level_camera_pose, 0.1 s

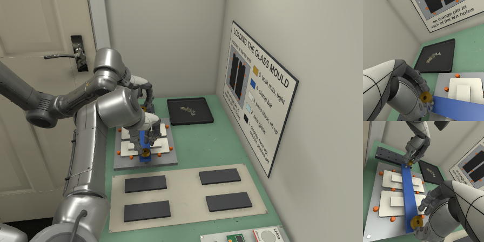R -99 542 624, 0 100 0, 44 0 90, 33, tips 15 26 134, 25 75 135, 6 76 135, -11 43 71. L -130 547 840, 0 100 0, -66 0 -75, 21, tips 15 -32 134, 26 -70 135, 6 -69 136, -11 -47 60. Base. Camera 611, 1 58 81, 100 -2 0
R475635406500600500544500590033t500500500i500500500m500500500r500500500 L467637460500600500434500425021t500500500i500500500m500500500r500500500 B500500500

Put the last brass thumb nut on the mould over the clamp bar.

Ri500501500 L467638460500600500434500425007t497486496i499506498m501508497r500501500
